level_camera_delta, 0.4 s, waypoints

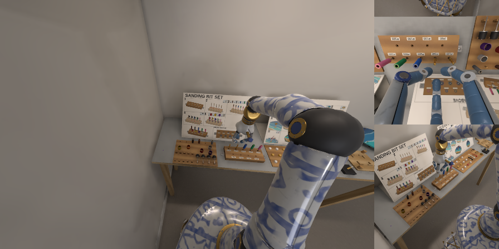R 298 583 435, 0 100 -1, -82 0 58, 20, tips 0 -18 146, 16 9 146, -16 9 146. Base. Camera 1541, 0 72 69, 100 0 0

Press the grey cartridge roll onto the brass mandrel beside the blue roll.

R368536542501500501501t500500500i500500500m499500500 B500500500
